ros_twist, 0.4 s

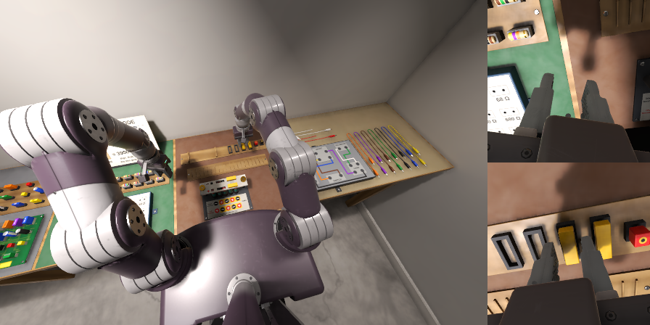R 559 -133 39, -1 0 -100, 1 -100 0, 28. L 398 244 135, -1 0 -100, -33 -94 0, 33. Base. Camera 10 -14 754, 51 -11 -85, -22 -98 0

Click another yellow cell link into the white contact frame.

right_twist: {linear: {x: 0.000, y: 0.001, z: -0.022}, angular: {x: 0.00, y: 0.00, z: 0.00}}
right_gripper: {position: 0.028}
left_twist: {linear: {x: 0.000, y: 0.000, z: 0.000}, angular: {x: 0.00, y: 0.00, z: 0.00}}
left_gripper: {position: 0.033}
cmd_vel: {linear: {x: 0.000, y: 0.000}, angular: {z: 0.000}}
